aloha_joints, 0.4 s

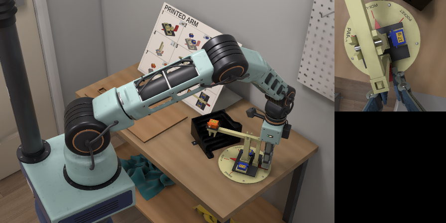R joints 20 62 23 81 -30 43 67, 603 -50 45, 0 1 -100, 80 60 0, 12. Torso joints 424. Base. Camera -257 -858 1211, 39 66 -64, 86 -51 0
[0.348, 1.083, 0.404, 1.413, -0.524, 0.756, 1.171, 0.08, 0.424, 0.000, 0.000, 0.000]

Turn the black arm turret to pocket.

[0.325, 1.041, 0.329, 1.482, -0.451, 0.703, 1.390, 0.00, 0.424, 0.000, 0.000, 0.000]
